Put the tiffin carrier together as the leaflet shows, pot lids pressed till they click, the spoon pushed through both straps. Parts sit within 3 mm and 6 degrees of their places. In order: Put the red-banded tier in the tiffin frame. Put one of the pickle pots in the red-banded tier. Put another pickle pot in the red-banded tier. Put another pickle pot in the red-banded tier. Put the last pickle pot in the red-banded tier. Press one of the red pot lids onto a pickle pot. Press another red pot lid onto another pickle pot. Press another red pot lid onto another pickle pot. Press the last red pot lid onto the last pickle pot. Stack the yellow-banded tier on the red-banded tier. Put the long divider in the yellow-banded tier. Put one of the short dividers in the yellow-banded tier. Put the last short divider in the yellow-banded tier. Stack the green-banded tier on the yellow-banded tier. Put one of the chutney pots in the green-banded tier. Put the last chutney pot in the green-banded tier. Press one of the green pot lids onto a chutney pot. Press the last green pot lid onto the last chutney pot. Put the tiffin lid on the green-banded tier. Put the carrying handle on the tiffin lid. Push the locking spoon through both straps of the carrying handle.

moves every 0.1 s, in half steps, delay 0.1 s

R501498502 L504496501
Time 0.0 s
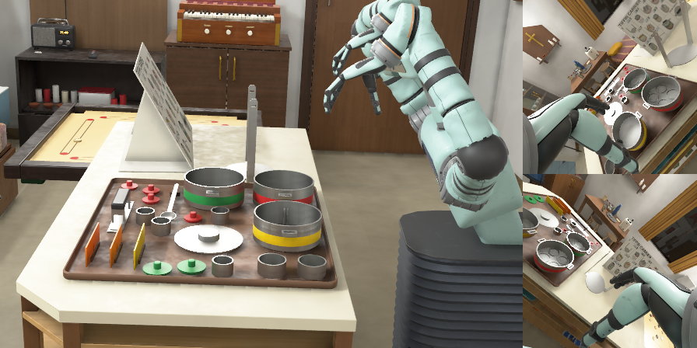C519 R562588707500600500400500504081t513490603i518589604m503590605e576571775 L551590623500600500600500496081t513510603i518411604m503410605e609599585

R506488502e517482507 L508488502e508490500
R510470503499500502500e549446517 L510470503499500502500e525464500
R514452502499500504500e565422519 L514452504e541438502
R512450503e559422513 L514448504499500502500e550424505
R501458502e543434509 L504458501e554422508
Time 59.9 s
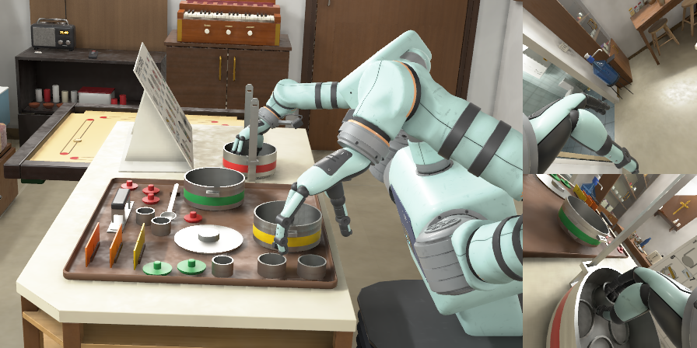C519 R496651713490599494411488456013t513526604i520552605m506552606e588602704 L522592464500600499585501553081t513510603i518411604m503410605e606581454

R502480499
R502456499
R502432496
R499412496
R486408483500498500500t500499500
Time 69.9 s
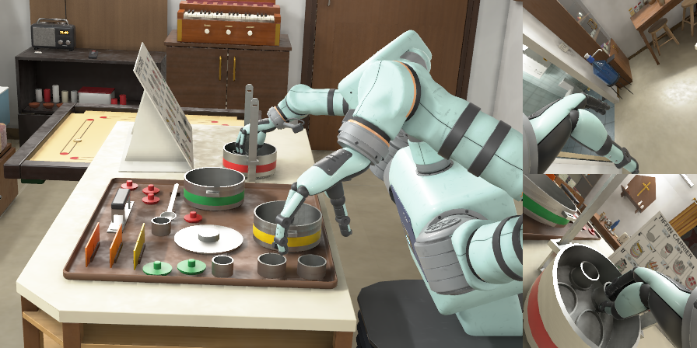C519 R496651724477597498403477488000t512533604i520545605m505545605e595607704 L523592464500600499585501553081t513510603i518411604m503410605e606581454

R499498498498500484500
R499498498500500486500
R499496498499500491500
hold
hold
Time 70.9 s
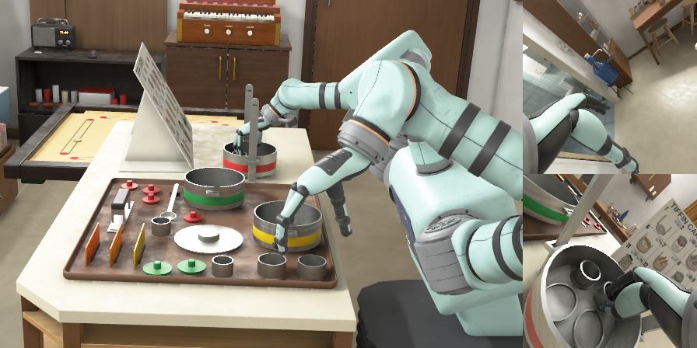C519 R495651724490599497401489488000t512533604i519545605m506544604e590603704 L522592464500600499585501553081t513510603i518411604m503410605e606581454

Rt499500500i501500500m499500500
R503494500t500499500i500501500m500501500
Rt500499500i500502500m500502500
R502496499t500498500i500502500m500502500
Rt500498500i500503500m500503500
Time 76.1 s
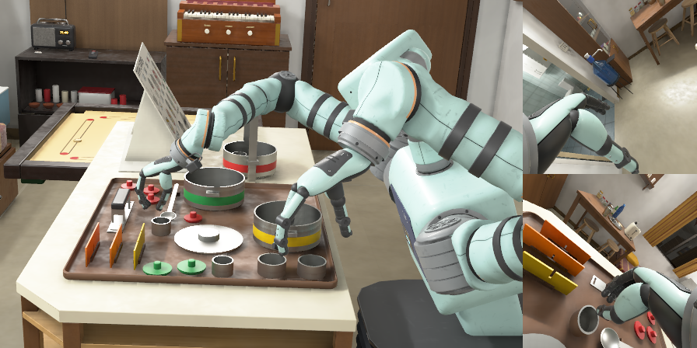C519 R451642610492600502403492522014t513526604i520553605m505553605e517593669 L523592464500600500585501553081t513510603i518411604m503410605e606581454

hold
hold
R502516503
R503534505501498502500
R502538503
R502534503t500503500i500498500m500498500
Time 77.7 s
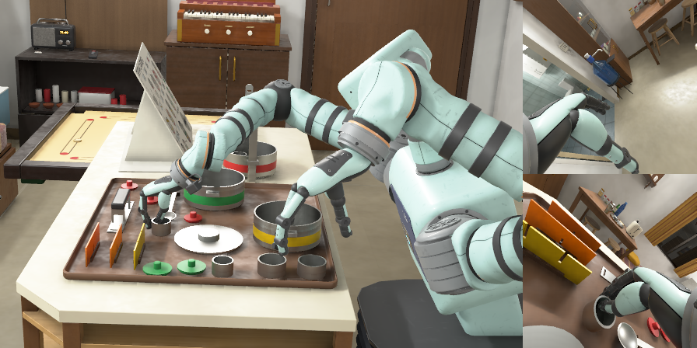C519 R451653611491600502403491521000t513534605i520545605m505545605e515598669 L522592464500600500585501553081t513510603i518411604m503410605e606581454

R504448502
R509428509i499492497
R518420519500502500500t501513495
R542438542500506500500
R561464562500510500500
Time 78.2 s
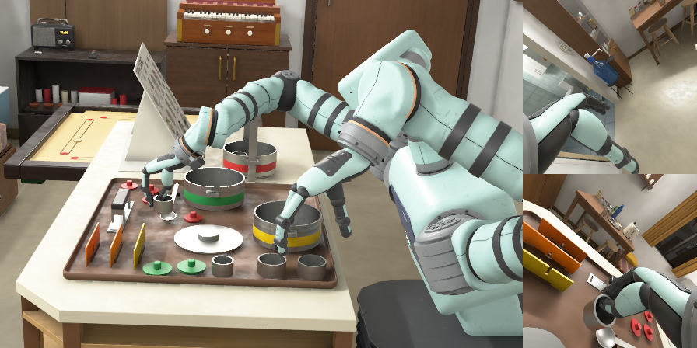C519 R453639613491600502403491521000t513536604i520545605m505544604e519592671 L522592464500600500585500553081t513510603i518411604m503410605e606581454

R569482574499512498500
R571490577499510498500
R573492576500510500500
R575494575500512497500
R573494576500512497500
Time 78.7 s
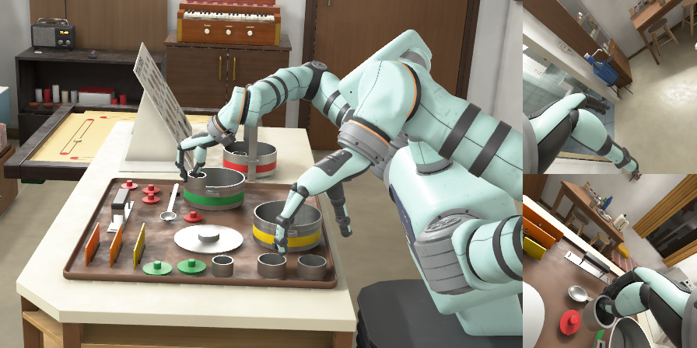C519 R469634633490599502405490530000t513536604i520544605m505544604e537590688 L522592464500600500585500553081t513510603i518411604m503410605e606581454

R572492574500510497500
R572492574500510497500
R573492576502512499500
R573494576502512499500
R572494574500510497500
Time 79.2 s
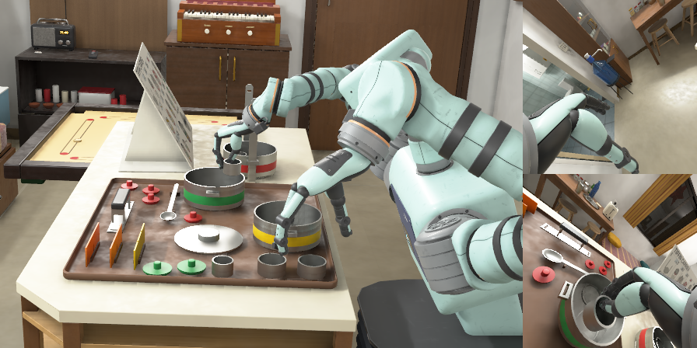C519 R487632655491600503409490540000t513536604i520544605m505544604e562593701 L522592464500600500585500553081t513510603i518411604m503410605e606581453

R573492576500510497500e602534506
R573492576499512498500e603542501
R572494574499512498500e600542493
R570492575502510499500e594540485
R565494581502512499500e578540479
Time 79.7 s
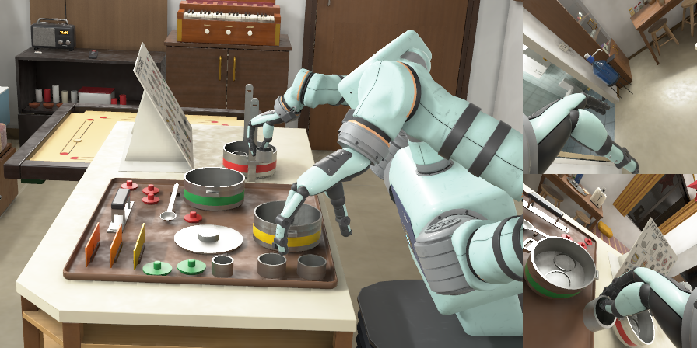C519 R505631676492600503413491549000t513536604i520544605m505544604e591603704 L522592464500600500585501553081t513510603i518411604m503410605e606581453

R550494587502514499500e559532480
R520494594500516497500e523514491
R492496596500520497500e491498504
R469498591502520499500e466486514
R457498582503518500500e456480517
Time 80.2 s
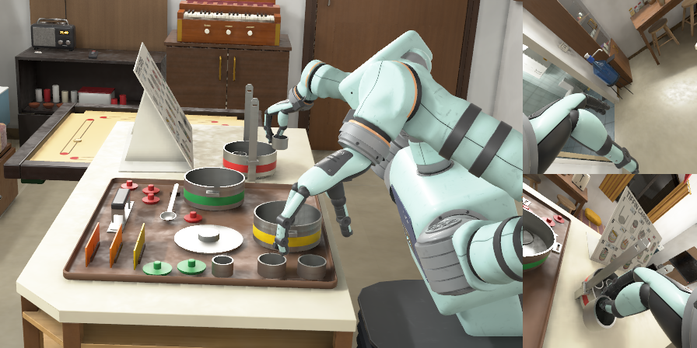C519 R512630701493600504420492560000t513536604i520544605m505544604e604610702 L523592464500600500585501553081t513510603i518411604m503410605e606581453

R463510563503514500500e462484512
R476524542503510500500
R487524519
R496520505501502502500
R502510499
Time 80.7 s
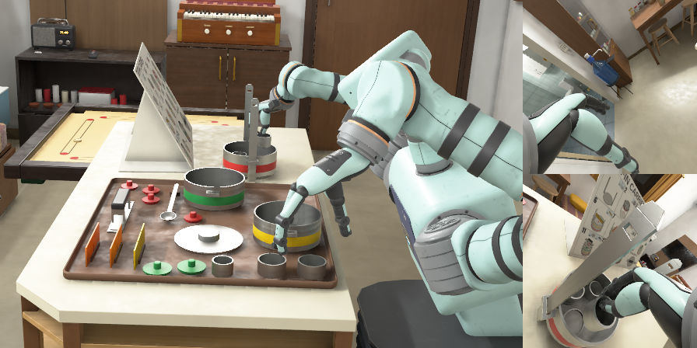C519 R503635716495600505428492568000t513536604i520544605m505544604e596607704 L522592464500600499585501553081t513510603i518411604m503410605e606581454

hold
hold
hold
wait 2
Rt502514494i497492496m500494497
hold
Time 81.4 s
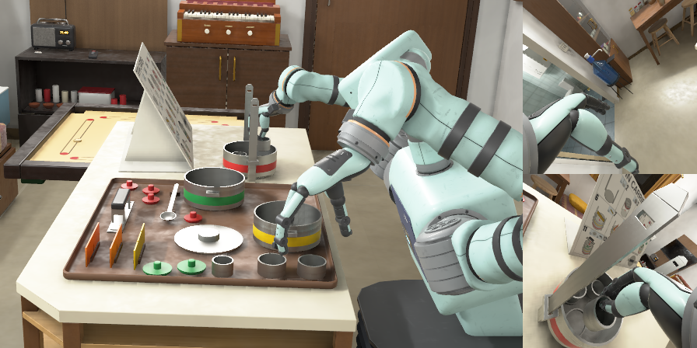C519 R503637715494600505428492569000t513536604i520544605m505544604e596607703 L522592464500600499585501553081t513510603i518411604m503410605e606581454

hold
hold
hold
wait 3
R500514497
R499534498501500502500
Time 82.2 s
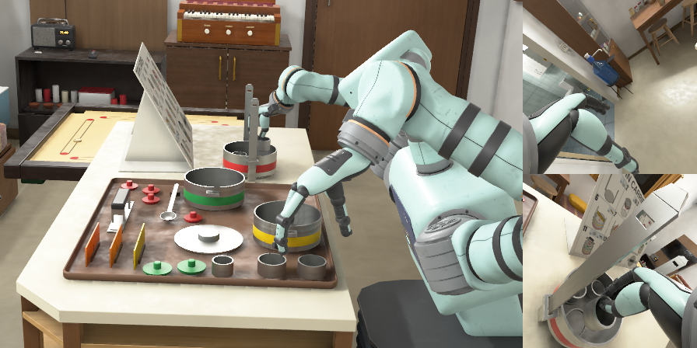C519 R503637715494600505428492569000t513536604i519544605m505544604e596607703 L522592464500600499585501553081t513510603i518411604m503410605e606581454

R502544499509500509500e513514498
R505542497515500514500e521520495
R505530497511500512500
R503520498
R502510499
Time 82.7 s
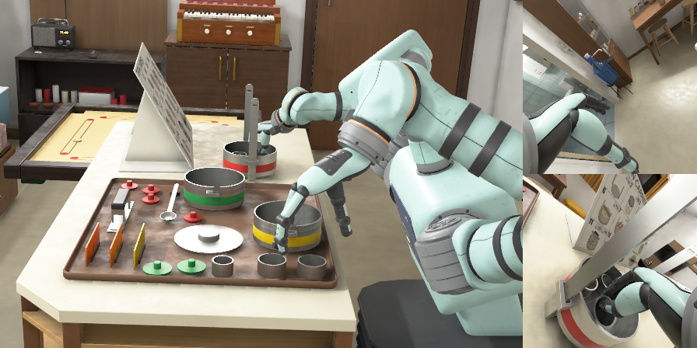C519 R503647715486598512429482568000t513536604i519544605m505544604e600610703 L523592464500600499585501553081t513510603i518411604m503410605e606581453

R502506499t501514494i499493497m500495498
R502502499499500498500
R502502499496500498500
R503502500493500493500
R501504502490500490500
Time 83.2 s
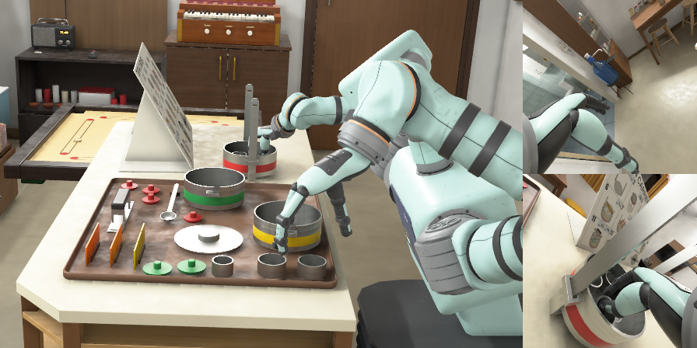C519 R503650715487598511429483568000t513536604i519545605m506544605e600610703 L523592464500600499585501553081t513510603i518411604m503410605e606581453

R498502501487500489500
R498500501490500490500
R501500502494500495500
hold
hold
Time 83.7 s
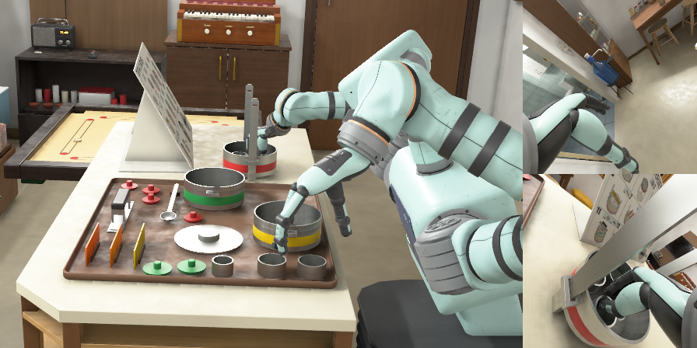C519 R502651715496600503428495569000t513536604i519545605m506544605e596607704 L522592464500600499585501553081t513510603i518411604m503410605e606581453

hold
Rm499493496
hold
hold
Rt501507498i500496499m500497499
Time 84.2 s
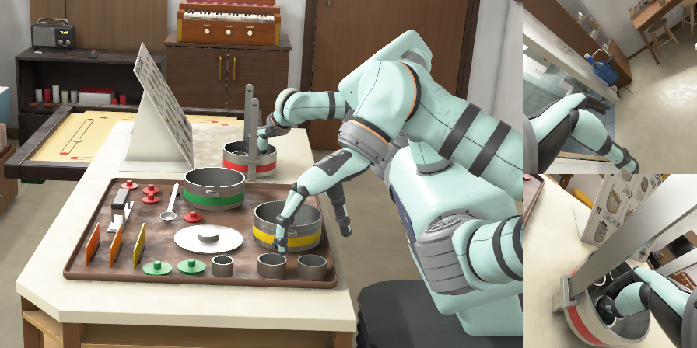C519 R503651715496600503428495569000t513536604i519545605m505544605e596607704 L522592464500600499585501553081t513510603i518411604m503410605e606581453

R502496499t500501500i500500501m500500501
Rt500499500i500501500m500501500
Rt500499500i499502500m500502500
Rt500498499i500502499m500502499
Rt500497500i500503500m500503500
Rt500494500i500505500m500506500
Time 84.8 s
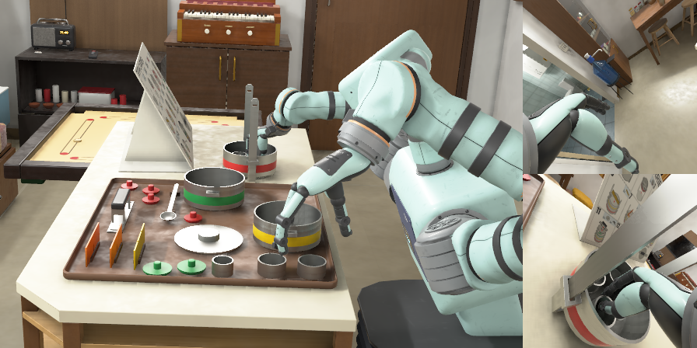C519 R503651715496600503428495569000t513534604i519547605m506546605e596607704 L522592464500600499585501553081t513510603i518411604m503410605e606581453

Ri501504500
Rt500495500
hold
Ri500501500
hold
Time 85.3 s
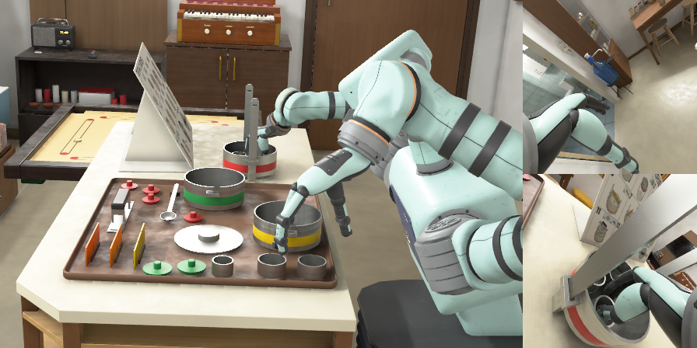C519 R503651715496600503428495569013t512527604i520551605m506552605e596607704 L522592464500600499585501553081t513510603i518411604m503410605e606581453

R500494500
hold
R502480499
R503456500e494502502
R504432499e494500502
R504412495e490492503
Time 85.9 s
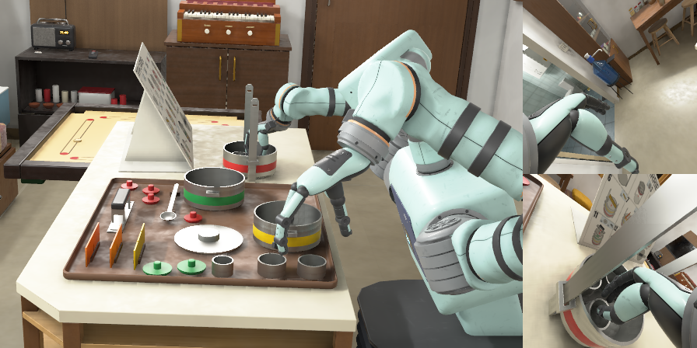C519 R502647715496600503428495569013t512527604i520552605m506552605e596608704 L522592464500600499585501553081t513510603i518411604m503410605e606581453

R514410478e493490500
R529420455e505492497
R542444431e515496494
R549472414e526498492
R538492405499496498500e515494494
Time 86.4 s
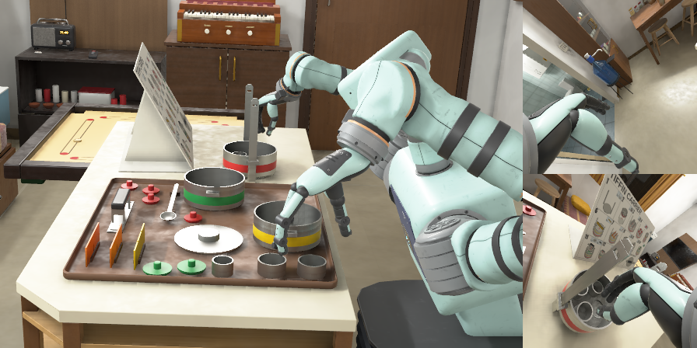C519 R508627707495600503428495569013t512527604i520552605m506552605e598606703 L522592464500600499585501553081t513510603i518411604m503410605e606581454

R513498398499488498500e491486501
R484500398499480498500e463478509
R458500402499474498500e438472517
R443498408498470501500e417472514
R438498412498470501500
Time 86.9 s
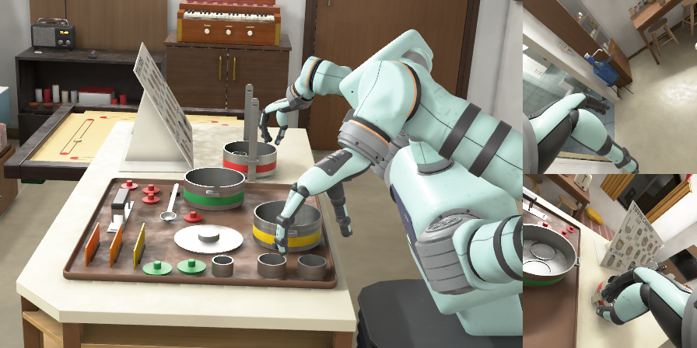C519 R510626680495600503419494558013t512527604i520552605m506552605e593602704 L523592464500600499585501553081t513510603i518411604m503410605e606581453

R438498412498472501500
R439498411498472501500
R441500410498470501500
R443502408500470503500
R449504404500470503500
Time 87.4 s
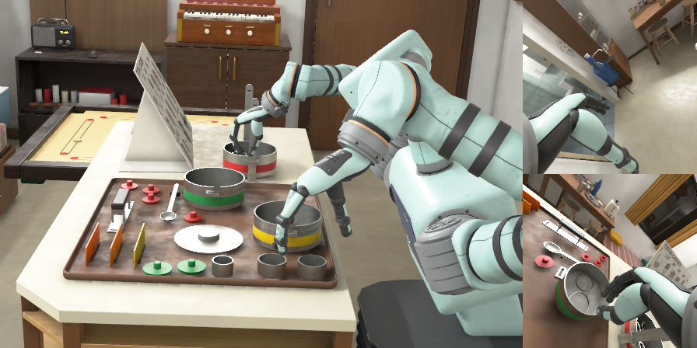C519 R495626655495600502406494535013t512527604i520552605m506552605e568594702 L522592464500600499585501553081t513510603i518411604m503410605e606581453

R463508399498470501500
R478514396498470501500e420482471
R491518394498470504500e428482468
R503520393498470504500
R507522392498470501500
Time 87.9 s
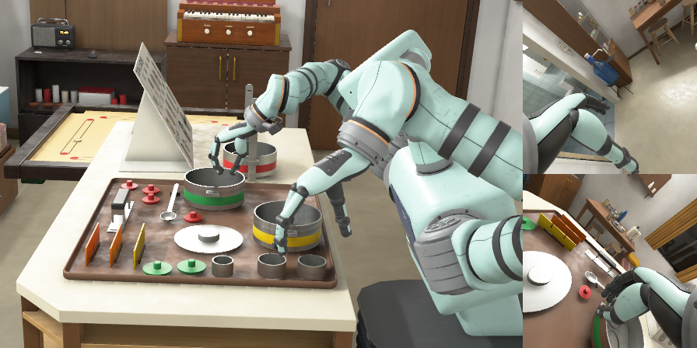C519 R487629627493600501401493508013t512527604i520552605m506552605e546589693 L522592464500600499585501553081t513510603i518411604m503410605e606581453

R507524395498470501500
R507524395498470501500
R508524394498470501500
R508522394498470501500
R507522395498472501500
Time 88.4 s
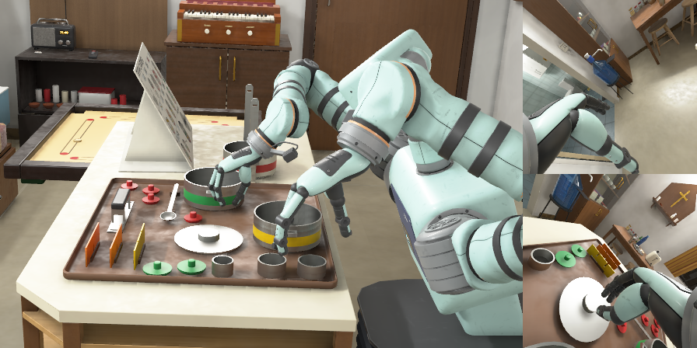C519 R491635598492600499402492480013t512527604i520552605m506552605e526587678 L522592464500600499585501553081t513510603i518411604m503410605e606581453

R507522399498472501500
R507520409498474501500e451512434
R507516427498480501500
R506510449497486500500
R505506472497490500500
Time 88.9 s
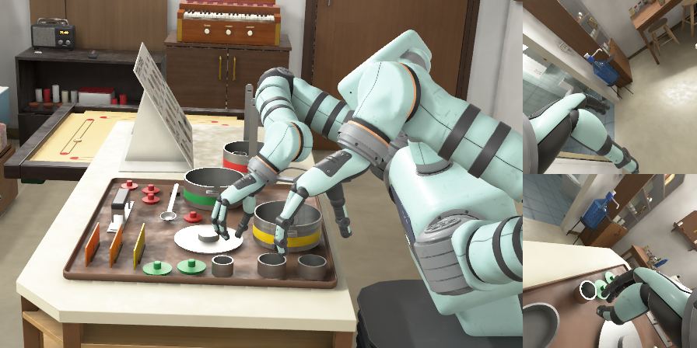C519 R494641573492600497410491458013t512527604i520552605m506552605e513589658 L522592463500600500585500553081t513510603i518411604m503410605e606581454

R502502486
R503500490498498501500
hold
hold
hold
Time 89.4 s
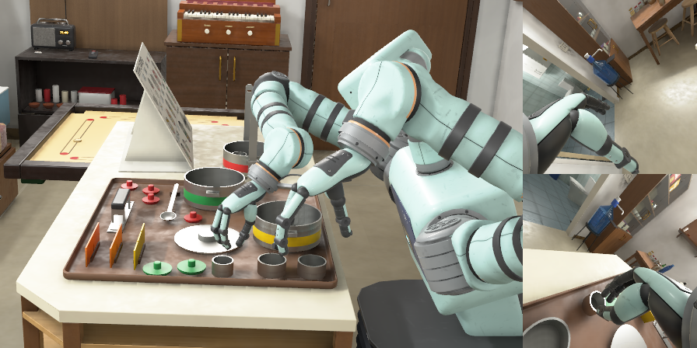C519 R494642568492600496412491454013t512527604i520552605m506552605e511590655 L523592464500600500585501553081t513510603i518411604m503410605e606581454

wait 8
R502498503
hold
hold
hold
R501514502
R500532503500498500500
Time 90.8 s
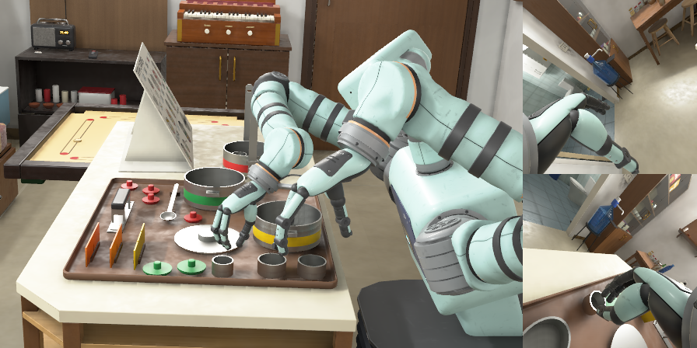C519 R494642568492600496412491454013t512527604i520552605m506552605e511591655 L522592464500600500585500553081t513510603i518411604m503410605e606581454

R500538503
R500534503t500502500i500499500m500497500
R501522502t500504500i500496500m500495500
R504514502
R504506502t500504500i500496500m500495500
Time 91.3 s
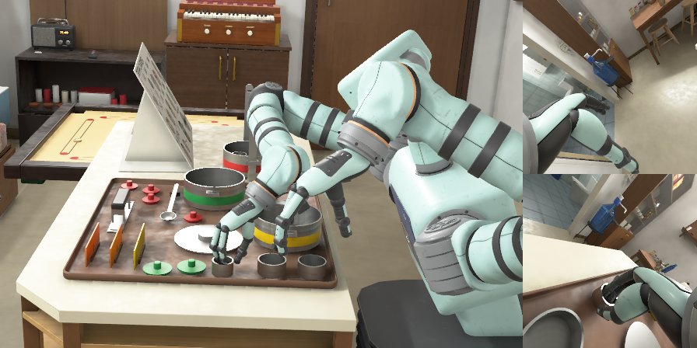C519 R494652568492600496412491453010t513528604i520551605m506550605e509597655 L522592464500600500585500553081t513510603i518411604m503410605e606581454

R501502502t500503500i500496500m500495500
Rt500503500i500496500m500495500
Rt500499500i500496500m500499500
Rt500502499i500499499m499498499
Rt501509497i499497498m499496497
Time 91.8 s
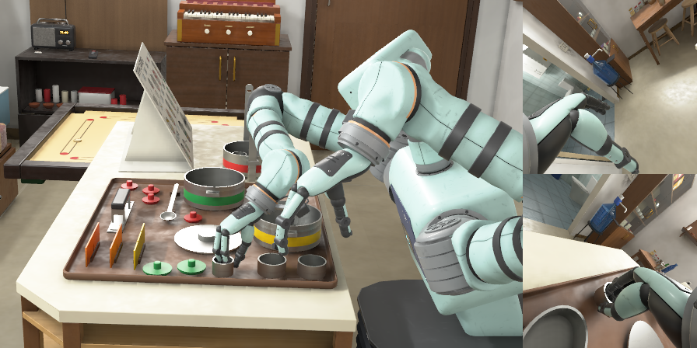C519 R494653568492600496412491453002t512531604i520546605m506545606e509598655 L522592463500600500585501553081t513510603i518411604m503410605e606581454

R502494503t502515494i499496497m499493496
R503472508t502516494i499494498m499493496
R504452519500502500500
R503454552500506500500
R502464587500508500500i498493497
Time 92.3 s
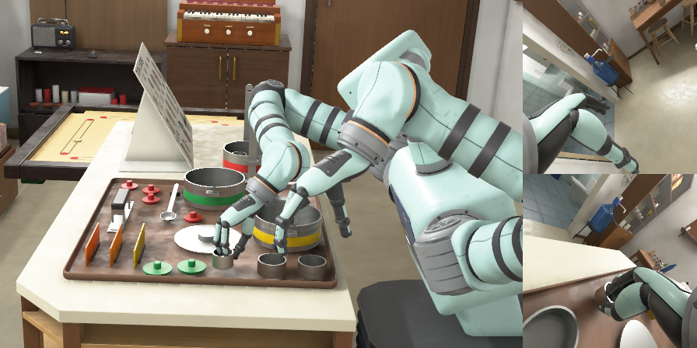C519 R494648570492600496412491454000t513533604i520546605m505544605e510594657 L522592463500600500585500553081t513510603i518411604m503410605e606581454

R501472605500510500500
R500474608500512500500
R500474608502512499500
R502474606502510499500
R502474606500510500500
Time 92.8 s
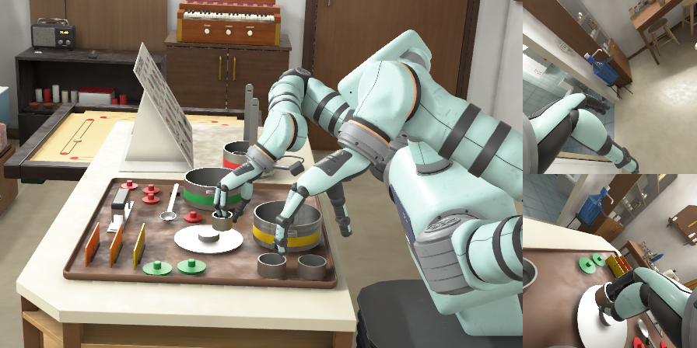C519 R492640597492600496408491462000t512533604i519545605m505544605e527592681 L522592464500600500585500553081t513510603i518411604m503410605e606581454

R501474609500510500500
R501474609502512499500
R502476606502512499500
R503476605502510499500
R509476606503512500500
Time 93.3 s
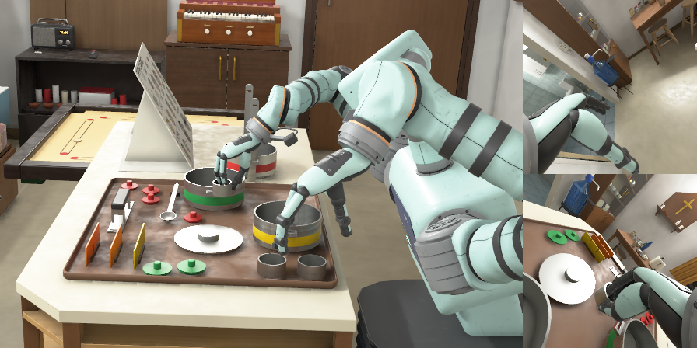C519 R490634626492600497405491472000t512533604i519545605m505544605e554594699 L523592464500600500585501553081t513510603i518411604m503410605e606581453

R520480601501518502500
R533484595500526500500
R545490588502532499500e582510501
R553494582502536499500e579514498
R557496580502538499500t501513495
